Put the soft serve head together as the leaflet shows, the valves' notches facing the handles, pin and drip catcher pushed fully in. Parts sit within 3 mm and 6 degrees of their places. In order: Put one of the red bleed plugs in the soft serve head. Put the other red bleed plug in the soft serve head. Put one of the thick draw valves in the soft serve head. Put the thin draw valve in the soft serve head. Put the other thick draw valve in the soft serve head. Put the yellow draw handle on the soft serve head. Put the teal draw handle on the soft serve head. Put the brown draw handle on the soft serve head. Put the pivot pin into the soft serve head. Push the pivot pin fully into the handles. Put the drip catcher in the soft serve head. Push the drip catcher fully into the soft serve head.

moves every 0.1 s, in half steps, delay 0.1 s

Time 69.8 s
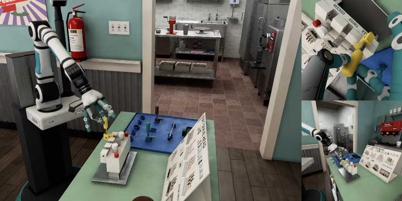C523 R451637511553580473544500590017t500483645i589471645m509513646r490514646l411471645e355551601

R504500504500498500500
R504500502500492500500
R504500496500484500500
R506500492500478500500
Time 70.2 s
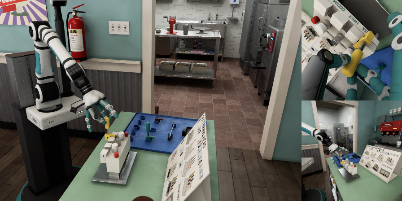C523 R453637512554581475541501591017t500484645i589471645m509513646r490514646l411471645e356551600

R510502490501476499500
R513502491501484499500
R514500495
R516498499
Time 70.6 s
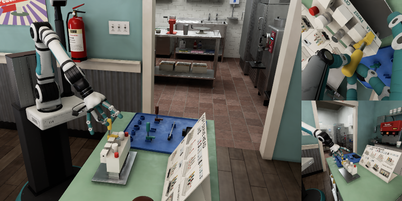C523 R456638510557581484528500596017t500484645i589471645m509513646r490514646l411471645e360552596

R511498500t500509495m497494497r503492496
R504500499
hold
R497500500
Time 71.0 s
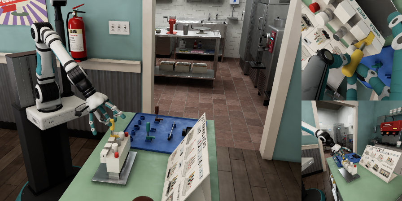C523 R458638510557581483528500596017t500484645i589471645m509513646r490514646l411471645e361553594

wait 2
Rt500505498m499497499r502496498
Rt500501500m501500500r501500500
Rt500499500r500501500
Rm501501500r499501500
Rt500499500
Rt500499500m501501500r499501500
Rt500495500i502499499m503505500r497504500l498500499
Rt500493500i512496494m504506500r497504500l488496494
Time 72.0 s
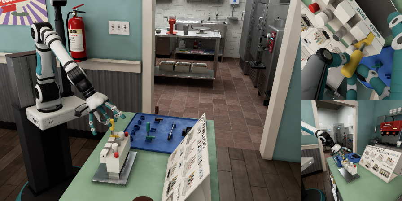C523 R458639510557580483528500596021t500481646i589471645m510514646r488516646l411471645e361553594

Ri516495491m504505500r497504500l484495491
Ri515495490m503503501l485495490
R491490503t500499501i511496491l489497492
R483478505i509497492l491497492
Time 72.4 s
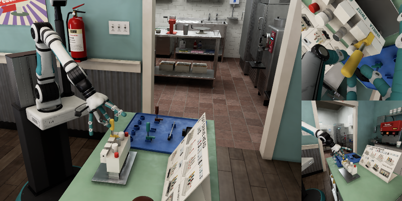C523 R458638510557581483528500596034t500475646i604466636m514520646r485520646l396466636e361553594

R473464509i507498494l493498494
R467452515
R478458526
R499476540499502499500
